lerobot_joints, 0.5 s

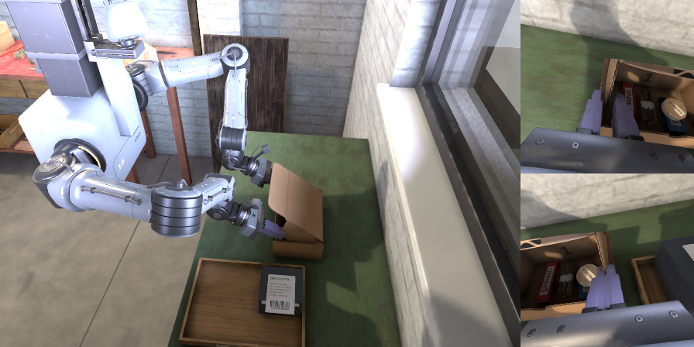R joints 102 23 -127 117 -54 -63 -4, 562 -113 102, 87 1 -50, 2 -100 1, 2. L joints 101 22 -124 116 -59 -63 -1, 561 108 102, 87 1 -50, 0 -100 -1, 20. Torso joints 558. Base. Camera 586 -842 1000, -9 74 -67, 99 11 0
{"right_j1.pos": 102.5, "right_j2.pos": 22.7, "right_j3.pos": -126.7, "right_j4.pos": 116.5, "right_j5.pos": -53.8, "right_j6.pos": -63.0, "right_j7.pos": -4.1, "right_grip.pos": 2, "left_j1.pos": 100.6, "left_j2.pos": 21.9, "left_j3.pos": -124.0, "left_j4.pos": 115.5, "left_j5.pos": -59.0, "left_j6.pos": -63.2, "left_j7.pos": -0.8, "left_grip.pos": 21, "t1.pos": 557.8, "forward.pos": 0.0, "left.pos": 0.0, "turn_left.pos": 0.0}

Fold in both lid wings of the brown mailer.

{"right_j1.pos": 102.6, "right_j2.pos": 22.7, "right_j3.pos": -126.9, "right_j4.pos": 116.5, "right_j5.pos": -53.4, "right_j6.pos": -63.0, "right_j7.pos": -4.3, "right_grip.pos": 0, "left_j1.pos": 111.0, "left_j2.pos": 31.9, "left_j3.pos": -123.5, "left_j4.pos": 127.8, "left_j5.pos": -50.5, "left_j6.pos": -46.2, "left_j7.pos": -17.0, "left_grip.pos": 21, "t1.pos": 558.3, "forward.pos": -0.1, "left.pos": 0.0, "turn_left.pos": 0.0}
